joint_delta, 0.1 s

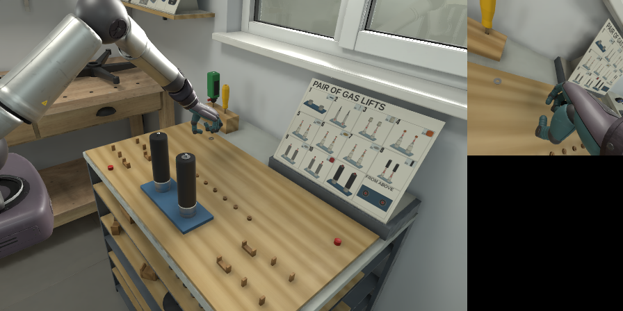R joints -2 53 25 79 107 -43 -89, 685 127 106, -1 0 -100, 90 -43 -1, 14, tips 17 26 106, 17 68 108, 6 43 74, -10 40 66, -21 39 59. Torso joints 718. Base. Camera 101 -680 629, 57 64 -52, 77 -64 5

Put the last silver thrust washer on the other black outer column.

R440610507329517452454501t499499500i500500500m500500500r500500500l500500500 B500500500
